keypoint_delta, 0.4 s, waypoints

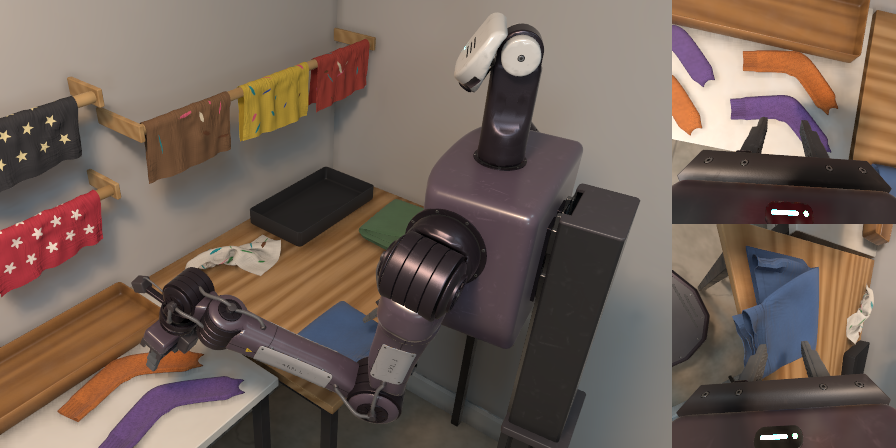R 114 938 1031, -50 77 39, -61 -64 47, 48. L -302 861 864, -36 91 22, 52 0 86, 46. Base. Camera 1822, 1 54 84, 100 -3 0

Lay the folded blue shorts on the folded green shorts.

R434481544550520459528545476 L500500501
